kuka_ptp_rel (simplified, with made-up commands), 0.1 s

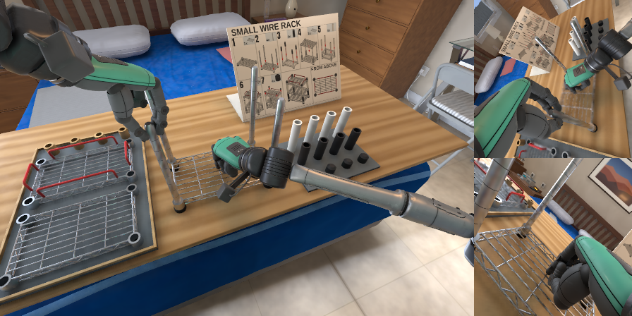R joints 65 28 -83 99 -159 35 -134, 524 99 233, 28 28 -92, 64 66 40, 0, tips 21 44 80, 17 50 125, 6 44 74, -10 40 66, -22 38 60. L joints 140 77 -115 133 91 -63 28, 415 187 445, -1 1 -100, -87 50 1, 7, tips 15 -35 125, 24 -58 126, 6 -56 125, -10 -41 57, -22 -41 52. Torso joints 232. Base. Head 6 39. Camera 141 8 683, 68 8 -73, 10 -100 -1

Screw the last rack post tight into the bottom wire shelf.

L: PTP_REL {A1 -1.46, A2 -1.15, A3 0.31, A4 -3.93, A5 8.62, A6 -0.26, A7 -16.02}
L: GRIP(0.0)
